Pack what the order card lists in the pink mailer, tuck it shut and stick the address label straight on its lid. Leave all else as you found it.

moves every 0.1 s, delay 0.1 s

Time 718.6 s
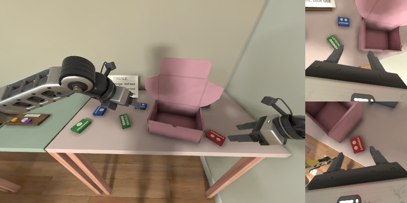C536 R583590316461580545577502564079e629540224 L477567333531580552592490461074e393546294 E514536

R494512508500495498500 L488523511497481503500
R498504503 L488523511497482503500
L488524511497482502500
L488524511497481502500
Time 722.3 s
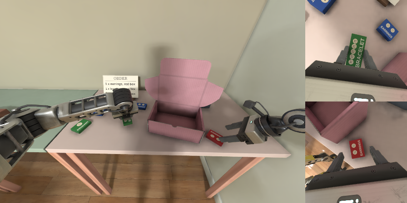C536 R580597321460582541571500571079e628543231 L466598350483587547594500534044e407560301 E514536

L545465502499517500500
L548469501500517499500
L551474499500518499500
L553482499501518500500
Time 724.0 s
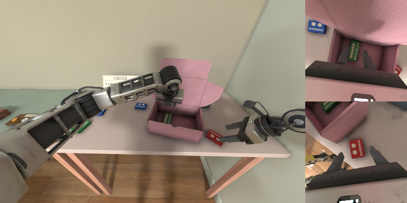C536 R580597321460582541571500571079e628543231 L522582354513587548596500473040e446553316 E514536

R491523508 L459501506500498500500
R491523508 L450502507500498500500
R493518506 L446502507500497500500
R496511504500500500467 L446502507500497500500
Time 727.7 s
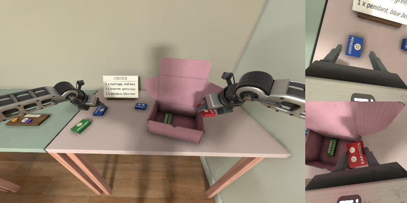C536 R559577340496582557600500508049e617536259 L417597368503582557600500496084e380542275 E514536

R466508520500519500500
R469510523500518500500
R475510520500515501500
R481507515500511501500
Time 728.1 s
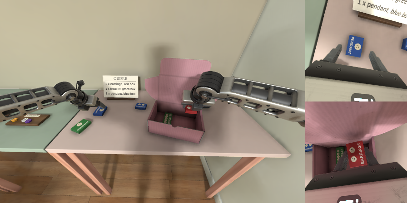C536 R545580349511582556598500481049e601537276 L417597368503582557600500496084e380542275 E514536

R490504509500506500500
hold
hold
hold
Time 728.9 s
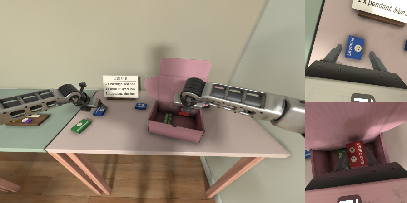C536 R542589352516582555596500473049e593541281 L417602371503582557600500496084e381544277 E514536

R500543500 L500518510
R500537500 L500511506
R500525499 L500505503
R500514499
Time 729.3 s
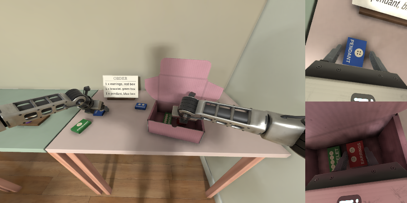C536 R542606352516582555596500473049e591550280 L418609374503582557600500496084e384549280 E514536

R500506500
R500502500
hold
R500501500500500500514 L500500500500500500468
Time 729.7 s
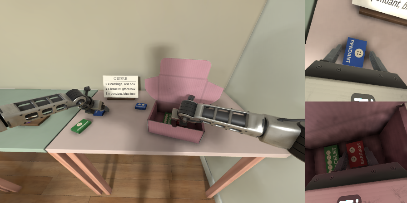C536 R542608352516582555596500473049e591552280 L418609375503582557600500496084e384549281 E514536

hold
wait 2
R500499500
hold
hold
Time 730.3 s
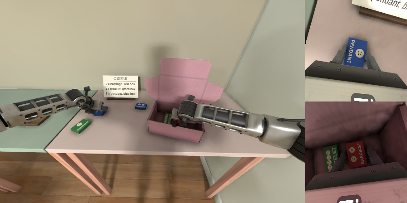C536 R542608352516582555596500473063e591552280 L418609375503582557600500496056e384549281 E514536

hold
R500487500 L500488494
R500473500e505483501 L504477489501501500500
R501458498500498500500 L521473485501502500500
R503452496500494500482 L539476484501502500500
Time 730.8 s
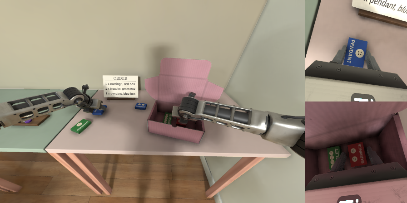C536 R542602352516582555596500473063e592549280 L418604372503582558600500495056e382546278 E514536

R506458493500488500500 L550480485501503500500
R507470489500484499500 L553484486501503500500
R508480488500482499500 L554486487501503500500
R509484488500481499500 L554486488501504500500
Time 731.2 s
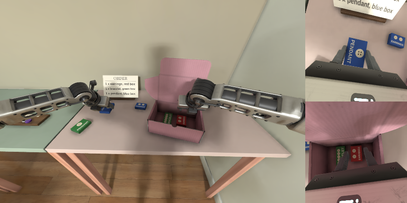C536 R544585349507582557599499489045e599540277 L437595366505581559600500491056e384548282 E514536

R512486489499481499500 L555486488500504500500
R515484490499481498500 L555485488500504500500e525508528
R520482491498481498500 L554486488500504500500
R524480491497481498500 L554486488499505500500
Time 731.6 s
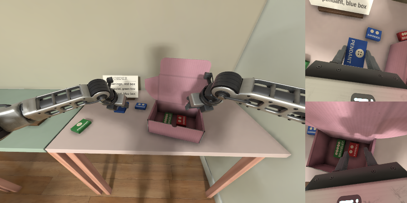C536 R549578344493582557599497517045e609537268 L461589360508580559599500486056e394553293 E514536

R528477492497481498500 L555487488499505500500
R531475494496481498500 L555487489499504500500
R535473495495481498500 L555488490499504500500
R537472497495481497500 L555490491499504500500
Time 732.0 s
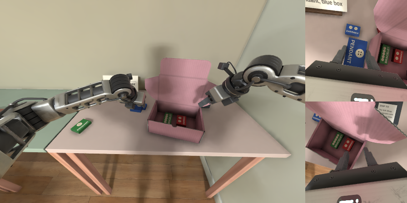C536 R561569340480585549590496544045e617533259 L484583355512581557598500479056e410556305 E514536

R536473499495482497500 L556492493499504500500
R533474501495482497500 L556495494499503500500
R527478506496481497500 L556498496
R521482511497481497500 L556501498500501500500
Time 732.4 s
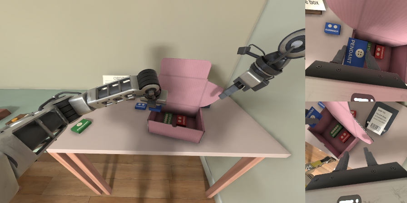C536 R576557340472589535575497566045e618529256 L508580352515582555597500474056e432556314 E514536

R511489520497481498500 L557504500
R502495527497481499500 L555504501501501499500
R496500527498484499500 L545504501
R496501521499489499500 L533503501
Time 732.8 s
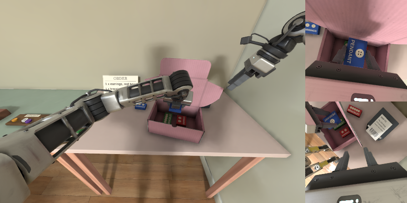C536 R581551347465591522553500585045e608525268 L533581352515582555596500473056e455554315 E514536

R498500511500494499500 L518502500
R499500504
L500500501
hold
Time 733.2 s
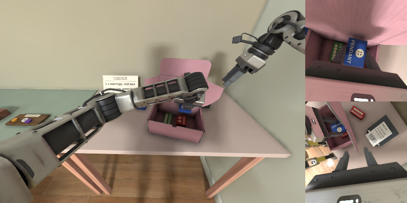C536 R580551353464592517543500590045e600523275 L542582352516582555596500473056e463554314 E514536

L500502500
L500510500
L500520500
L499530501
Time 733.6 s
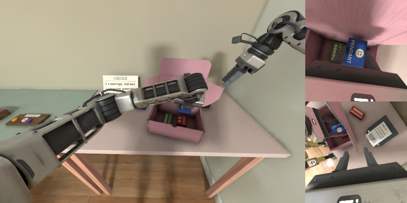C536 R580551353464592517543500590045e600523275 L542583352516582555596500473056e463554314 E514536

L500536500
L500536500
L500530500
L500520500
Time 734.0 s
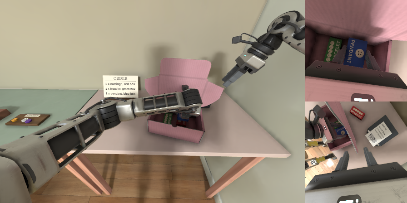C536 R580551353464592517543500590045e600523275 L542598352516582555596500473056e462561312 E514536

L500511500500500500514
L500505499
hold
hold
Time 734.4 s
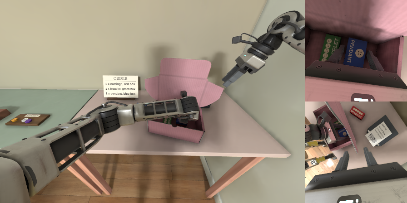C536 R580551353464592517543500590045e600523275 L542604352516582555596500473070e462564311 E514536

hold
hold
L500488500
L499474500500501500475
L494462500500503500500
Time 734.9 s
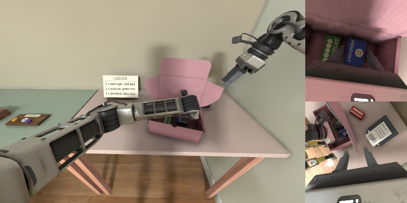C536 R580551353464592517543500590045e600523275 L542600352516582555596500473067e462563311 E514536

L488457499499507501500
R500500500 L479464498498512502500
L472476496498516503500
L469484496498517502500
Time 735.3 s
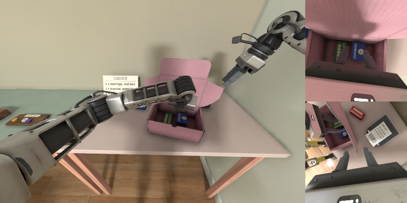C536 R580551353464592517543500590045e600523275 L535585351521583551592501460045e455556315 E514536

L469486497498517502500
L468487498498517503500
L467486500498518502500
L466485503498518502500
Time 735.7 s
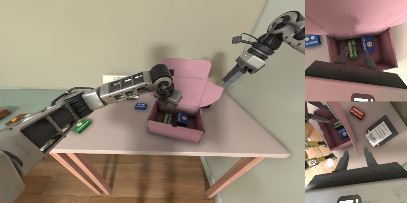C536 R580551353464592517543500590045e600523275 L521578350531585543578503438045e438553316 E514536

L464484507498518502500
L463482511499518502500
L461481515499517501500
L460480519499517501500
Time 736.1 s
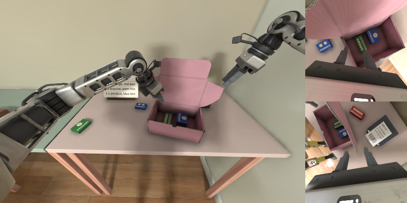C536 R580551353464592517543500590045e600523275 L506571353538587532559503419045e423549313 E514536

L461479522499517501500
L463478525499517501500
L466478526500517501500
L474479527500518501500
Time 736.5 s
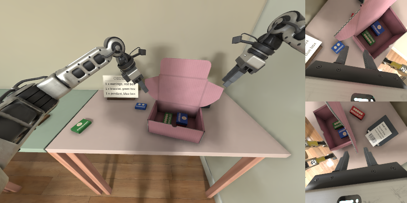C536 R580551353464592517543500590045e600523275 L489562363544587520537502407045e415545310 E514536

L484481526499518502500
L502483524499518504500
L518486521499517505500
L524491517499514504500
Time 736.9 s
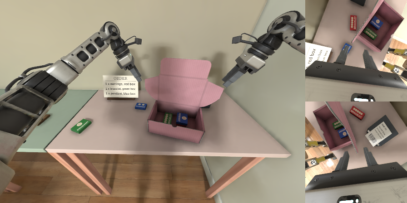C536 R580551353464592517543500590045e601523275 L485554374545589506511501401045e423537314 E514536

L521494512499510504500
L512497506
hold
L499501501500500500500
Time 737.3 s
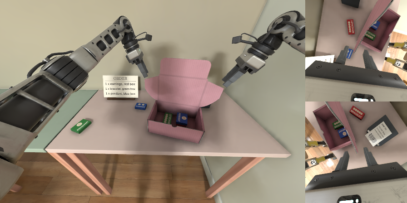C536 R580551353464592517543500590045e600523275 L492551378541591499499500400045e441528318 E514536

hold
hold
R498506500 L503505499
R495511501 L504511499
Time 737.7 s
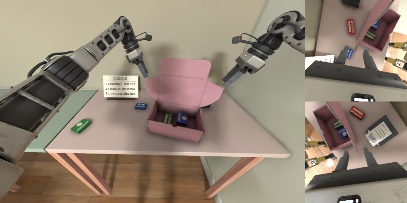C536 R580552353464592517543500590045e600523275 L493551378542591499499500400045e441528318 E514536

R494518502 L506518499
R493520502500500500469 L508521498500500500472
R493519501 L507519498
R494513501500501500500 L505514498500499500500
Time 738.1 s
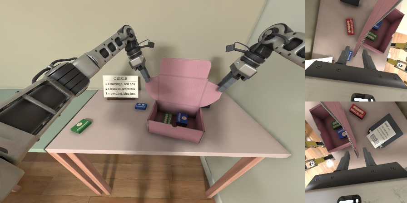C536 R577559354464592517543500590025e601527275 L496559377541591499498500400024e440532318 E514536

R495507497499504499500 L502507495500495501500
R496502493499507499500 L500503491500491501500
R496500490499509498500 L498500490500488501500
R496500490499510498486 L498500490500489502500
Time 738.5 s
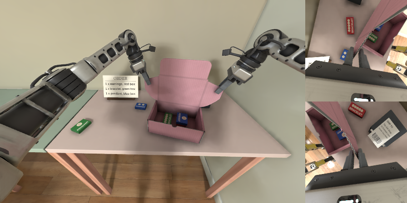C536 R575562352467592519550500587015e604529273 L496562374540591503508500400017e436536318 E514536

R495500492499513499500 L500500490499493503500
R495500493499516500500e510496489 L501500490499496503483
R495500494500518500500 L502499491500492502500
R494500494500518500500 L502499492500486501500
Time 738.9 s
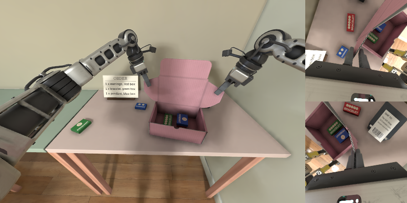C536 R573562349472593524566500575002e608528269 L496562370536593507519500402005e432538317 E514536

R494500494499518500500 L501500493500482500500
R494500495499519500500 L502500492499482500500
R494500495500519500500 L503500492500482500500
R494500495500518500500 L503500493501482500500
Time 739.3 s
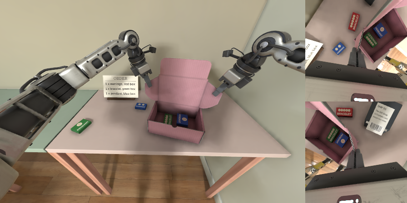C536 R570562346480593531584500554002e611527266 L497562367533593515543500410002e428539316 E514536

R493500495501518500500 L504501493501481500500
R492501495501518500500 L504501492501481500500
R492501496502518500500 L504501491501482499500
R491501496502518500500 L504501491502483499500
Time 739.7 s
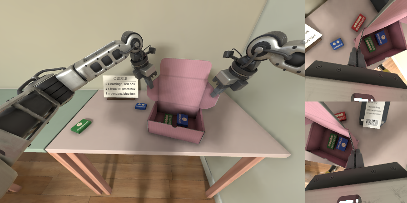C536 R567562344489592537595499530002e612526265 L499562364528592526565501424002e427540315 E514536

R491502495504518500500 L505502491504483498500
R490503493506517499500 L505503490505483497500
R490504493507516500500 L505504489506483497500
R490505493507516500500 L505504489506484496500
